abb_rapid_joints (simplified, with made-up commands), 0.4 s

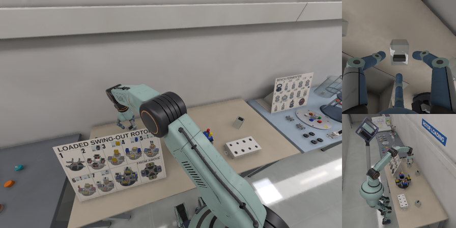R joints -29 49 57 -5 66 117, 554 320 99, 0 0 -100, 7 -100 0, 68, tips 0 -42 147, 36 21 146, -36 21 146. Torso joints 255. Base. Camera 51 188 683, 66 -18 -73, -27 -96 0
MoveAbsJ [-29.4,48.8,56.8,-4.6,66.5,117.1], v10, fine, tool0;
g_MoveTo 67.5;
Set_thumb [0.0,-41.7,146.6];
Set_index [36.3,21.0,146.2];
Set_middle [-35.8,21.1,146.2];
Set_torso [254.8];
Set_base [0.0,0.0,0.0];

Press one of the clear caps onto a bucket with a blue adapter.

MoveAbsJ [-28.9,51.7,58.4,-4.7,61.9,117.1], v150, fine, tool0;
g_MoveTo 54.6;
Set_thumb [0.0,-33.4,146.6];
Set_index [30.2,17.9,146.3];
Set_middle [-29.6,17.4,146.3];
Set_base [0.0,0.1,0.0];
